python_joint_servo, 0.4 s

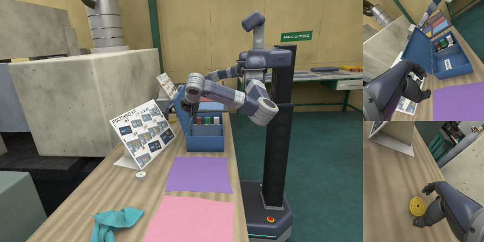R joints 39 76 -98 57 101 -42 -30, 640 -208 46, 0 0 -100, 76 64 0, 79, tips 15 0 125, 24 93 126, 6 94 125, -10 40 66, -21 39 60. L joints 86 77 -60 78 119 -105 -69, 384 412 269, 6 -17 -98, -32 93 -18, 36, tips 15 -21 124, 24 -72 125, 6 -72 126, -10 -40 66, -22 -39 59. Torso joints 595. Base. Camera 256 1344 603, 18 -92 -35, -98 -17 -8
right.servo_j([0.686, 1.329, -1.716, 0.997, 1.758, -0.732, -0.528])
right.gripper.move(0.079)
right.move_thumb(0.015, 0.000, 0.125)
right.move_index(0.024, 0.093, 0.126)
right.move_middle(0.006, 0.094, 0.125)
right.move_ring(-0.010, 0.040, 0.066)
right.move_little(-0.021, 0.039, 0.060)
left.servo_j([1.499, 1.346, -1.052, 1.360, 2.075, -1.825, -1.203])
left.gripper.move(0.036)
left.move_thumb(0.015, -0.021, 0.124)
left.move_index(0.024, -0.072, 0.125)
left.move_middle(0.006, -0.072, 0.126)
left.move_ring(-0.010, -0.040, 0.066)
left.move_little(-0.022, -0.039, 0.059)
torso.move(0.595)
base.move(0.000, 0.000, 0.000)

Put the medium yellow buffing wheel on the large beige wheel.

right.servo_j([0.663, 1.291, -1.729, 0.947, 1.773, -0.701, -0.572])
left.servo_j([1.499, 1.347, -1.051, 1.360, 2.076, -1.825, -1.202])
left.move_index(0.024, -0.073, 0.125)
left.move_middle(0.006, -0.072, 0.125)
left.move_little(-0.022, -0.039, 0.058)
